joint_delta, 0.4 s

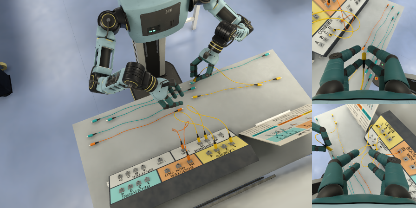R joints 59 31 -24 106 76 -96 83, 525 -98 299, 35 61 -71, 87 -50 0, 19, tips 19 -18 131, 19 18 131, -19 18 131, -19 -18 131. L joints 46 39 -31 131 74 -86 96, 426 49 227, 32 -63 -71, -88 -47 2, 14, tips 19 15 131, 19 -15 131, -19 -10 130, -19 10 130. Torso joints 640. Base. Camera 827 -285 1075, -37 12 -92, 37 93 -3

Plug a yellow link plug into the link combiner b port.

R500500500500500500500499t500500500m500500499r500500499 L720516409363451341688501t500500500i500500500m498507497r498493497 B500500500
